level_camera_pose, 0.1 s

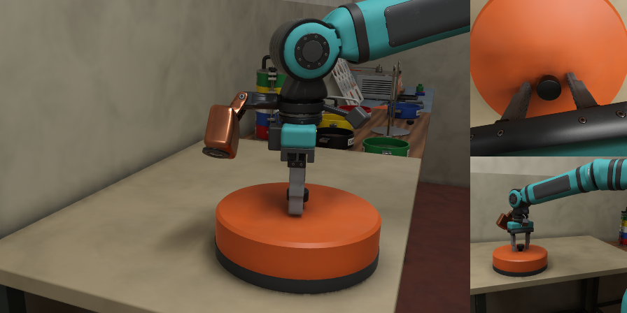R 97 264 692, 0 100 -1, -17 0 -99, 58. Camera 354, 0 28 96, 100 -1 0
R524566423500600499483500401058

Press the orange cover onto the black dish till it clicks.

R524560423
